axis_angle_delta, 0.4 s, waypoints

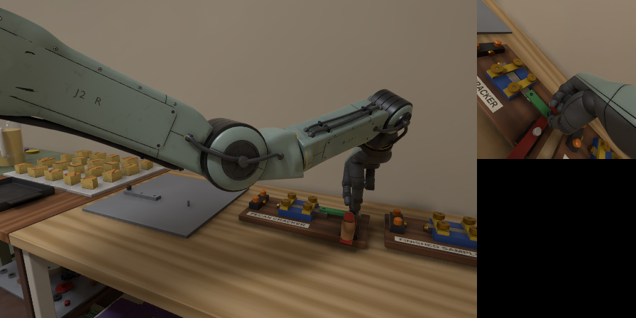R 723 -396 80, -5 -2 -100, 97 25 -6, 19, tips 20 37 148, 31 75 150, 8 75 150, -13 49 78. Base. Camera -17 -432 362, 87 43 -24, 44 -90 0

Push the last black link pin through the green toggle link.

position: 0.0 0.0 0.8; gripper: 1.9; thumb: 0.0 -0.1 0.0; index: 0.0 0.0 0.0; middle: 0.0 0.0 0.0; ring: 0.0 0.0 0.1
base: 0.0 0.0 0.0
